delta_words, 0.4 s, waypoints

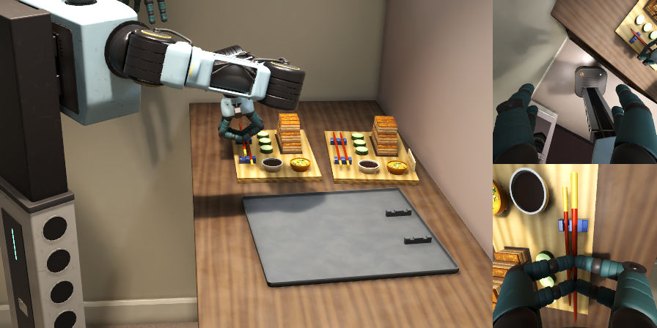R 4 740 1710, 17 98 1, -98 17 -8, 0, tips 19 -6 109, 19 7 109, -19 7 109, -19 -6 109. L -265 454 1900, 0 100 0, 65 0 -76, 112, tips 19 66 131, 19 -66 131, -19 -66 131, -19 66 131. Base. Camera 789, 1 43 90, 100 -2 0

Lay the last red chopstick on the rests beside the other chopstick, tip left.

R left 1 down 27 away 1 tipaway 0t500508493i500488490m500489490r500511491 L tipaway 0 B500500500
